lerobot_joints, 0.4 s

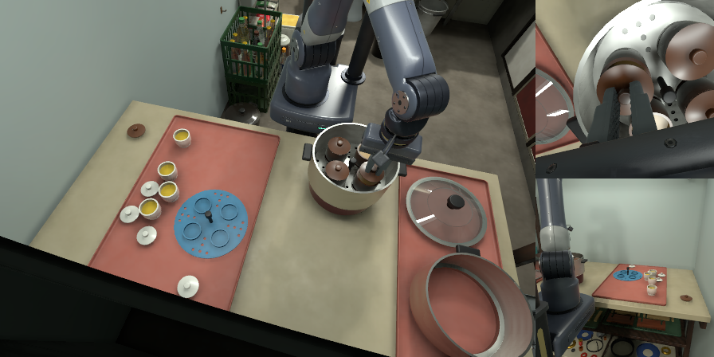R joints -32 25 90 0 65 36, 413 220 178, -1 -1 -100, -8 -100 1, 14. Torso joints 476. Base. Camera 835 60 738, -50 -12 -86, -25 97 1
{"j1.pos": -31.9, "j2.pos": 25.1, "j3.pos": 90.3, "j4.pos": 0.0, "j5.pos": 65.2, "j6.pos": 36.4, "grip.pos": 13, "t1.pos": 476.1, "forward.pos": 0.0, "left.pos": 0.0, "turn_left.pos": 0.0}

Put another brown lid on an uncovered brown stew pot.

{"j1.pos": -31.7, "j2.pos": 24.8, "j3.pos": 90.6, "j4.pos": -0.1, "j5.pos": 65.1, "j6.pos": 36.2, "grip.pos": 0, "t1.pos": 476.1, "forward.pos": -0.1, "left.pos": 0.0, "turn_left.pos": 0.0}
